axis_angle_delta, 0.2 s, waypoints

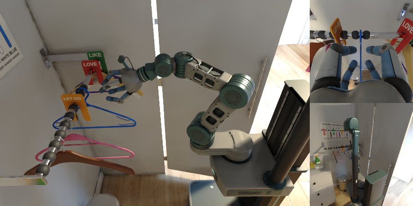R 625 -55 1276, 92 0 -40, -28 -71 -65, 43, tips 0 -31 157, 32 0 158, 0 31 158, -31 0 157. Base. Camera 370 631 1767, 7 -77 -64, -100 -3 -8

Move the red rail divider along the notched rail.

position: 0.8 -5.1 1.4; rotation: 0.01 -1.00 0.01 5.0; gripper: 4.3; thumb: 0.0 -0.1 0.0; index: 0.0 0.0 0.0; middle: 0.0 0.0 0.0; ring: -0.1 0.0 0.0
base: 0.0 0.0 0.0
